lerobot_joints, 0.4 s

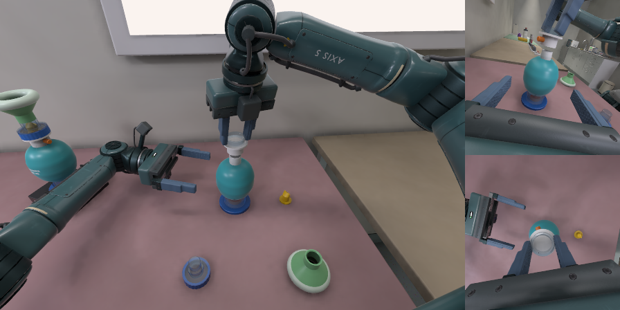R joints 100 39 -77 105 -90 100 -118, 471 -146 201, 25 1 -97, 6 -100 1, 40. L joints 64 7 -59 42 139 -88 89, 508 -67 99, -45 -89 -7, -89 45 2, 110. Torso joints 308. Base. Camera 113 -26 431, 77 -24 -59, -30 -95 0
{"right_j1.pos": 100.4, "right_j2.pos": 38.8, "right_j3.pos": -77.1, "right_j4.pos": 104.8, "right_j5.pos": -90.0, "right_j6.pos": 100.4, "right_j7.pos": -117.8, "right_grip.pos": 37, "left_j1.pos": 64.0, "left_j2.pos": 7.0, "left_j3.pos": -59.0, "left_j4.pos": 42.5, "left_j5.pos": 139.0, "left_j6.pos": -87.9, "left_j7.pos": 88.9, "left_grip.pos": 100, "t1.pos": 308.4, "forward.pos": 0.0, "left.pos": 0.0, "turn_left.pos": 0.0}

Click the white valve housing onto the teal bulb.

{"right_j1.pos": 100.0, "right_j2.pos": 39.0, "right_j3.pos": -77.1, "right_j4.pos": 105.0, "right_j5.pos": -90.0, "right_j6.pos": 100.1, "right_j7.pos": -117.8, "right_grip.pos": 28, "left_j1.pos": 64.0, "left_j2.pos": 7.0, "left_j3.pos": -59.0, "left_j4.pos": 42.5, "left_j5.pos": 139.0, "left_j6.pos": -87.9, "left_j7.pos": 88.9, "left_grip.pos": 100, "t1.pos": 308.5, "forward.pos": -0.1, "left.pos": 0.0, "turn_left.pos": 0.0}
